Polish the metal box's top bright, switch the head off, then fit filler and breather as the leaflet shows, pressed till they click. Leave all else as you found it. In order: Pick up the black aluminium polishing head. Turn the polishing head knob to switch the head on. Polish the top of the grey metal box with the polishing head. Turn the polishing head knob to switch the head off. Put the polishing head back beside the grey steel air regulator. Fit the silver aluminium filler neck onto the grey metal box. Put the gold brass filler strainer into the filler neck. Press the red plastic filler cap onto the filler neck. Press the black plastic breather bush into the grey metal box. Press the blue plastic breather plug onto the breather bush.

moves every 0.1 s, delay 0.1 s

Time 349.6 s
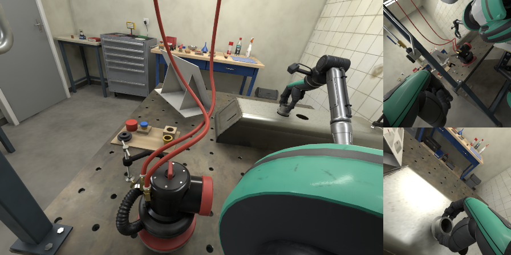C534 R608566405501600500508500600031t515523624i524569625m506569626r490543556l478542550e592560310 L394557212523591535449542425000t521456580i517453624m506456574r490460566l478462560e427522122 E450528

R500507500
R500507500
R500506500
R500506500
R500508500t503529490i498486496m500486495
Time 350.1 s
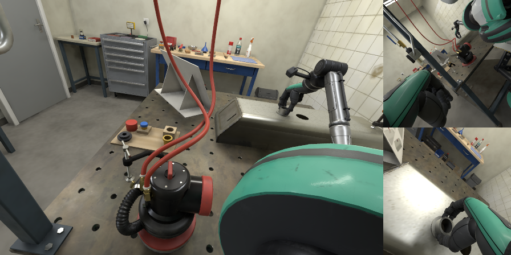C534 R608569405501600500508500600031t515523624i524569625m506569626r490543556l478542550e592562310 L394557212523591535449542425000t521456580i517453624m506456574r490460566l478462560e427522122 E450528

R501511500t503532489i497484496m500484494
R501513500t504536487i497482495m499482493
R501516500t504537486
R501518500
R502520500m500481492
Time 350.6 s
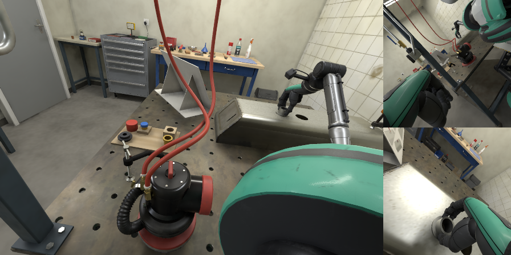C533 R608570406501600502507498600031t514523624i524569625m505569625r490543556l478542550e592563310 L394557213523591535449542425000t521456580i517453624m506456574r490460566l478462560e427522123 E450528

R502521500
R502522501
R502523501
hold
R502523500
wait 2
R501502502t503518495i499490498m501489497
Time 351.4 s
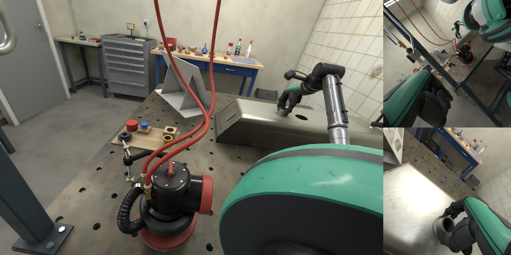C533 R608570406501600502508498600030t513525624i524570625m504570625r490543556l478542550e592563310 L394558213523591535449542425000t521456580i517453624m506456574r490460566l478462560e427522123 E450528

R501501501t501500500i500499500m500499500
R500501500t500499500i500501500m500501500
R499497498t500501500i500503500m500503500
R499488499500500501500t500500499i500503500m500503500
R497478499500499502500t500499500i500502500m500502500
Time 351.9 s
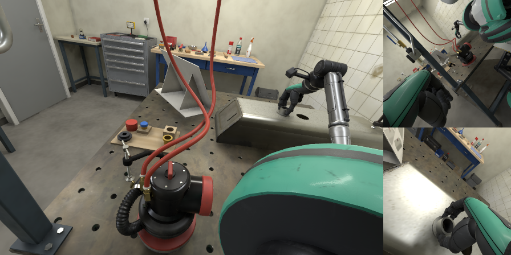C534 R608570405501600500508500600035t513522624i524571626m504572625r490543556l478542550e592562310 L394557212523591535449542425000t521456580i517453624m506456574r490460566l478462560e427522122 E450528

R485473494502494501500t501491500i500507500m501508500r500499504l501498502
R472474488504488500500i500508500m501509500l501498505
R462482484505484500500m502505500r500498507l500499504
R457491483505482501500t501498501m501500500l500499506
R454499484504481501500r500500503e500516490
